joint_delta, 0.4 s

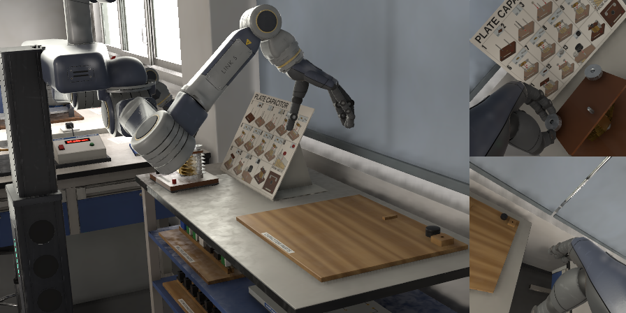R joints 90 90 -48 93 82 -96 14, 401 -489 360, 0 0 -100, 97 -26 0, 96, tips 15 -12 123, 21 106 124, 4 106 125, -13 107 122, -28 104 102. L joints 92 83 -89 77 105 -59 -38, 453 516 136, 0 -1 -100, -96 29 0, 18, tips 9 -30 123, 24 -65 125, 6 -62 125, -10 -43 56, -22 -42 51. Torso joints 619. Base. Camera -310 -1741 651, 37 90 -24, 92 -40 -5

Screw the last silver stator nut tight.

Rt500500500 L521517474558435559651510t501506500i500495500m501493500r500500501l501501501
